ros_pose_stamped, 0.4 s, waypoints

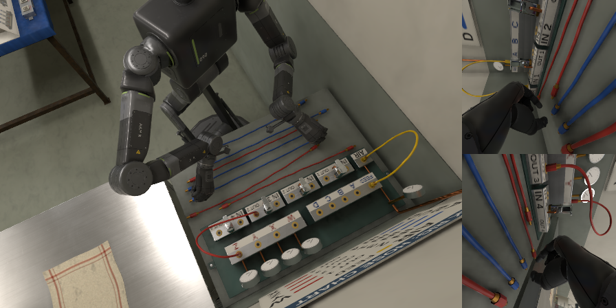R 281 -385 46, -29 -66 -69, 92 -39 0, 10, tips 15 29 124, 15 65 126, 6 43 75, -10 40 66, -21 39 60. L 496 112 48, 28 62 -73, -92 38 -3, 10, tips 15 -29 125, 15 -65 126, 6 -44 74, -10 -40 66, -21 -39 60. Base. Camera 595 -443 1076, -29 24 -93, 76 65 -7
right_pose: {position: {x: 0.2811, y: -0.3854, z: 0.0460}, orientation: {x: 0.768, y: 0.507, z: -0.328, w: 0.214}}
right_gripper: {position: 0.0099}
right_thumb: {thumb_x: 0.0147, thumb_y: 0.0289, thumb_z: 0.1243}
right_index: {index_x: 0.0153, index_y: 0.0645, index_z: 0.1255}
right_middle: {middle_x: 0.0058, middle_y: 0.0431, middle_z: 0.0746}
right_ring: {ring_x: -0.0097, ring_y: 0.0401, ring_z: 0.0664}
right_little: {little_x: -0.0212, little_y: 0.0389, little_z: 0.0599}
left_pose: {position: {x: 0.4965, y: 0.1122, z: 0.0484}, orientation: {x: -0.522, y: 0.770, z: 0.193, w: 0.312}}
left_gripper: {position: 0.0100}
left_thumb: {thumb_x: 0.0147, thumb_y: -0.0290, thumb_z: 0.1248}
left_index: {index_x: 0.0154, index_y: -0.0645, index_z: 0.1255}
left_middle: {middle_x: 0.0063, middle_y: -0.0436, middle_z: 0.0745}
left_ring: {ring_x: -0.0099, ring_y: -0.0404, ring_z: 0.0656}
left_little: {little_x: -0.0214, little_y: -0.0392, little_z: 0.0600}
base: {forward: 0.0000, left: 0.0000, turn_left: 0.000}

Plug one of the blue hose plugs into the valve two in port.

right_pose: {position: {x: 0.2805, y: -0.3853, z: 0.0123}, orientation: {x: 0.769, y: 0.507, z: -0.327, w: 0.213}}
right_gripper: {position: 0.0102}
right_thumb: {thumb_x: 0.0146, thumb_y: 0.0288, thumb_z: 0.1243}
right_index: {index_x: 0.0145, index_y: 0.0647, index_z: 0.1258}
right_middle: {middle_x: 0.0057, middle_y: 0.0431, middle_z: 0.0747}
right_ring: {ring_x: -0.0098, ring_y: 0.0401, ring_z: 0.0666}
right_little: {little_x: -0.0210, little_y: 0.0392, little_z: 0.0596}
left_pose: {position: {x: 0.4939, y: 0.1106, z: 0.0115}, orientation: {x: -0.500, y: 0.774, z: 0.211, w: 0.326}}
left_gripper: {position: 0.0099}
left_thumb: {thumb_x: 0.0146, thumb_y: -0.0292, thumb_z: 0.1248}
left_index: {index_x: 0.0148, index_y: -0.0646, index_z: 0.1258}
left_middle: {middle_x: 0.0061, middle_y: -0.0438, middle_z: 0.0741}
left_ring: {ring_x: -0.0100, ring_y: -0.0406, ring_z: 0.0658}
left_little: {little_x: -0.0211, little_y: -0.0393, little_z: 0.0602}
